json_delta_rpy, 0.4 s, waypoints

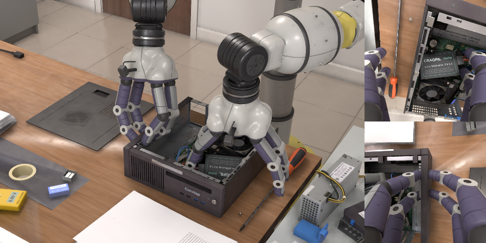R 998 122 81, 30 22 -93, 11 -98 -19, 10, tips 29 -18 233, 29 18 232, -29 21 233, -29 -7 233. L 938 371 46, -8 0 -100, 31 -95 -2, 202, tips 30 116 235, 29 -115 234, -29 -116 235, -29 115 234. Camera 1924 924 930, -67 -50 -55, -61 79 2

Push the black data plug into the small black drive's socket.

{"right": {"position": {"x": 0.5, "y": 1.0, "z": 2.6}, "rotation": {"roll": 1.1, "pitch": -0.2, "yaw": -0.3}, "grip": 0.00, "thumb": {"thumb_x": -0.1, "thumb_y": 34.9, "thumb_z": -19.7}, "index": {"index_x": 1.0, "index_y": -38.3, "index_z": -19.1}, "middle": {"middle_x": 1.0, "middle_y": -36.1, "middle_z": -18.0}, "ring": {"ring_x": 1.0, "ring_y": 23.9, "ring_z": -11.1}}, "left": {"position": {"x": -0.9, "y": 1.8, "z": 0.2}, "rotation": {"roll": 0.3, "pitch": 0.1, "yaw": 0.0}, "thumb": {"thumb_x": -1.0, "thumb_y": 0.0, "thumb_z": 0.0}, "index": {"index_x": 0.0, "index_y": 0.1, "index_z": 0.1}, "middle": {"middle_x": 0.0, "middle_y": -0.1, "middle_z": 0.3}, "ring": {"ring_x": 0.0, "ring_y": -0.2, "ring_z": 0.6}}}
